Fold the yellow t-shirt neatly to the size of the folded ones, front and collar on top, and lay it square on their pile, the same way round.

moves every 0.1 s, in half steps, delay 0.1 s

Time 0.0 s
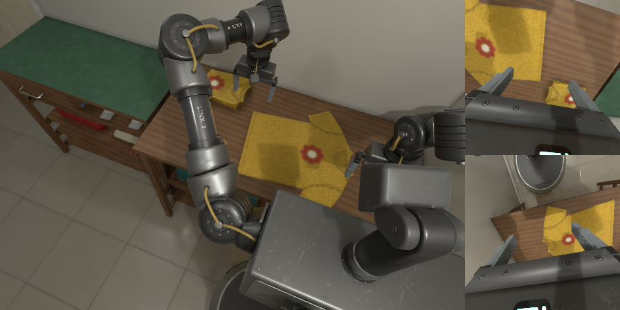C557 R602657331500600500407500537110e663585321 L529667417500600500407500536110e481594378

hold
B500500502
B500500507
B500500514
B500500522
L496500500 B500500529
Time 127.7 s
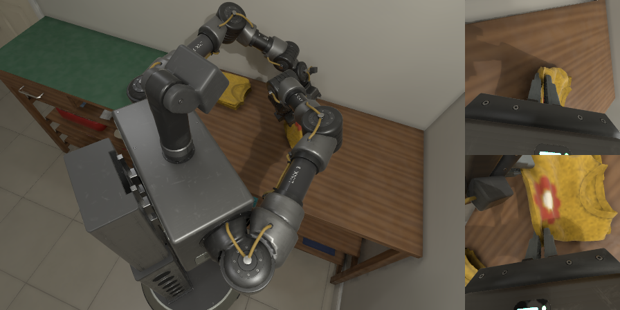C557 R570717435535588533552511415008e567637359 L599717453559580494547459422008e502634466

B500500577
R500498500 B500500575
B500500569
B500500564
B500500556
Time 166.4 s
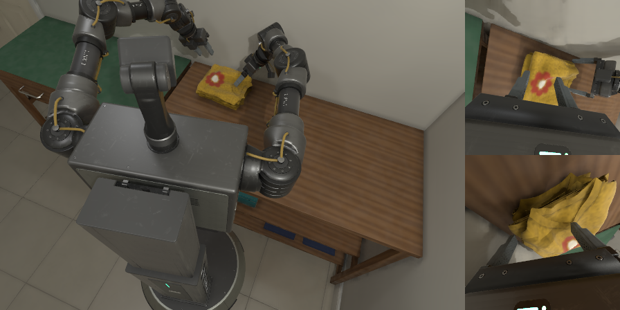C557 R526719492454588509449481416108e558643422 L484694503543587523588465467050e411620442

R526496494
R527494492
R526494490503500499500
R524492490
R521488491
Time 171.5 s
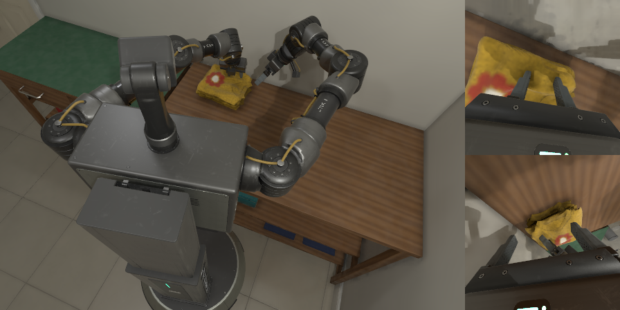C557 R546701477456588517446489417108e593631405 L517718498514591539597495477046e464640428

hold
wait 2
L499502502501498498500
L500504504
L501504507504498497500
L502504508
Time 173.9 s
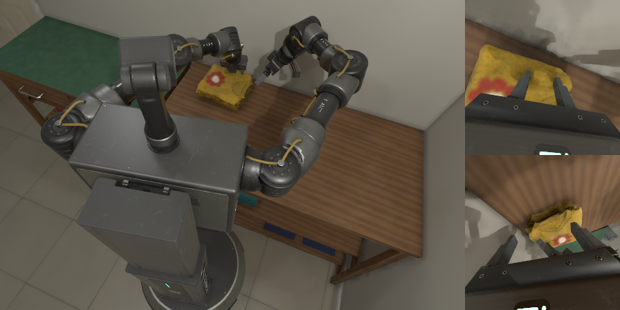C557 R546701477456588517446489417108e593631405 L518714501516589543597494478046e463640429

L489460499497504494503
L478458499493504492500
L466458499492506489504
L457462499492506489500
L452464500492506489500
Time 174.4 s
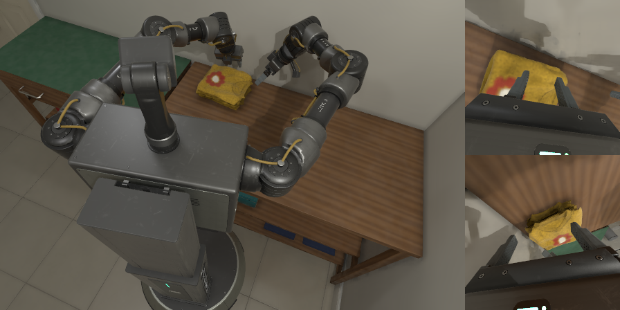C557 R546701477456588517446489417108e593631405 L513704501523589539596486475052e452630434

L449466501492506489500
L449470501492506491504
L450472499493506492500
L452474500493506492500
L452476500494506490500
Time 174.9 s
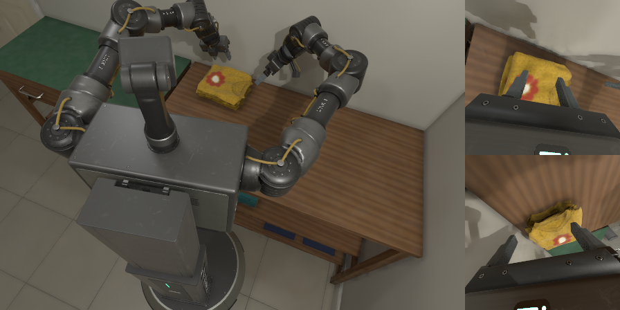C557 R546701477456588517446489417108e593631405 L501697501532589533593477471056e432622440

L453478501493506492500
L453480501493506492500
L456482500495506493503
L461486501497506494500
L467490502496504495500
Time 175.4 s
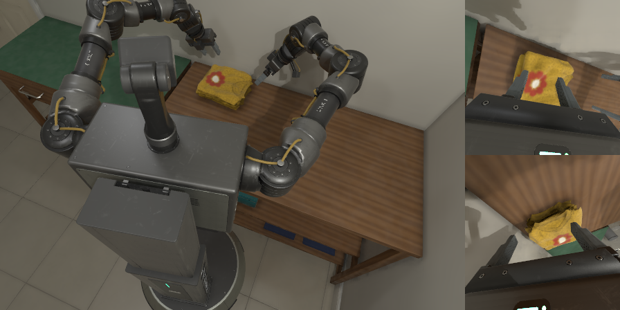C557 R546701477456588517446489417108e593631405 L489691501540588527589469468058e414619442

L474492501496504495500
L479494500
L487496499
L493498501
hold
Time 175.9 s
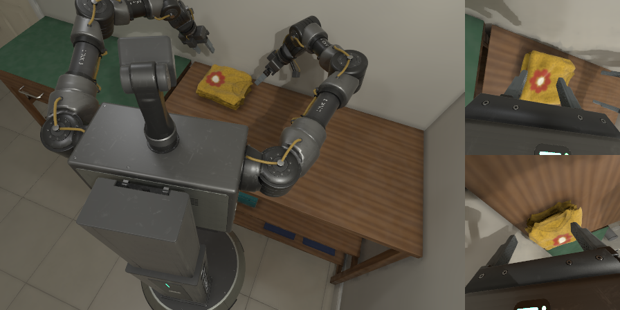C557 R546701477456588517446489417108e593631405 L484690501543587524588466467059e409619442

hold
hold
R498498495501498498500 L496500495
R500496488502496497500 L493498492
R500490479505492496500 L488494484
R502486469508486493500 L486492476499500502500
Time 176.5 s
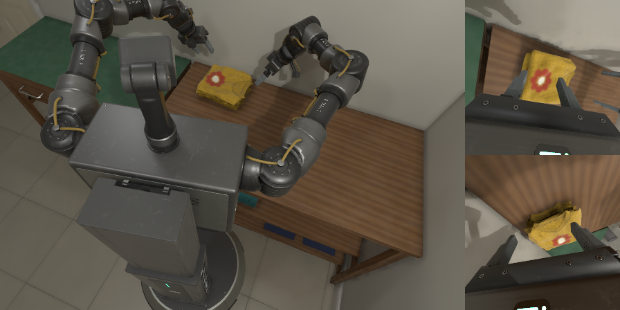C557 R546701476457589517447490416108e593631405 L484690501543587524588466467059e408619442

R504482456512480491500 L477490467e470478492
R503478446514476487500 L474490460500502504500e465476489
R504476440515474486500 L471488454500502504500
R503474437516472484500 L467488452500502504500
R503474437516472484500 L467488452500500504500
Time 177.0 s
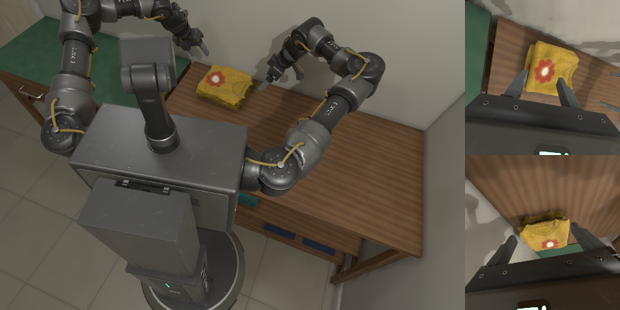C557 R547696464463591519464505407108e603626395 L478687491540588524589468466059e397614440

R503474437516470484500 L467488452500500504500
R503474437516470484500 L468488450498502503500
R503474437514472483500 L467488452498502503500
R501474441513472485500 L470488456500500504500
R502476444513474485500 L472488456500500504500
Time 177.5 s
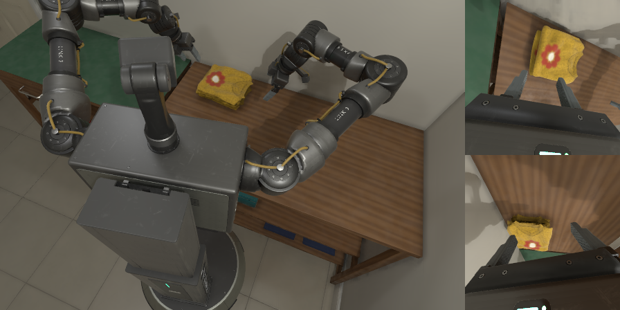C557 R547690450470592524487521403108e609621388 L470685481538589523589471466059e389610437

R502482451511476488500 L475490463500500504500
R502484460510482490500 L481492469498502503500
R500490475506488494500 L486496480
R501492487505492496500 L491498488
R499498493501496498500 Le500490496
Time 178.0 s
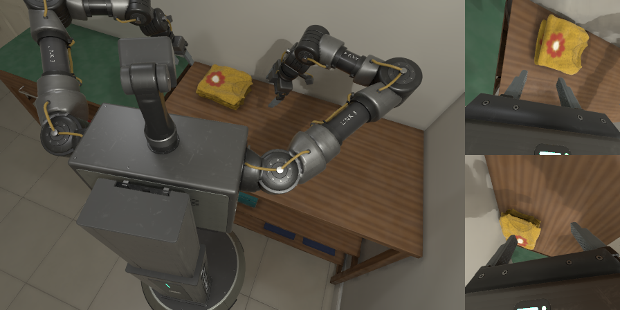C557 R548685439475593528506531405108e612618381 L465682472536591523590474465059e383608434

hold
hold
hold
hold
hold
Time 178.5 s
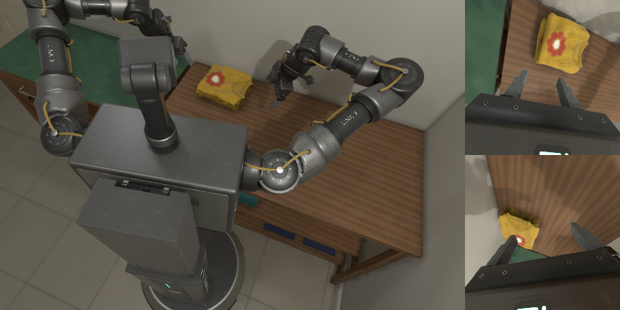C557 R548685438475593528508531405108e613618381 L464683472535591523590474465059e383606434

hold
hold
hold
hold
hold
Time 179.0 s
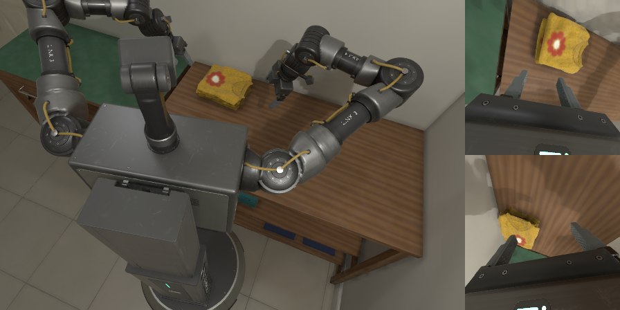C557 R548685438475593528508531405108e613618381 L464683472535591523590474465059e383606434

hold
hold
hold
hold
hold
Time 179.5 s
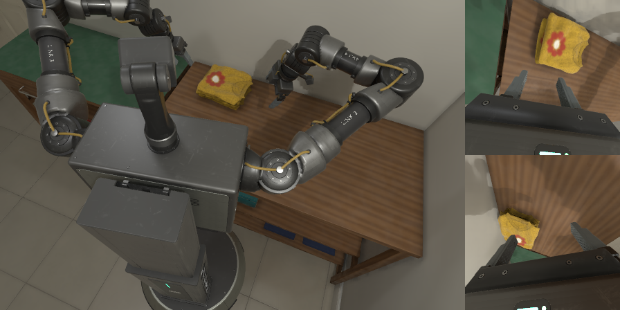C557 R548685438475593528508531405108e613618381 L464683472535591523590474465059e383606434

done
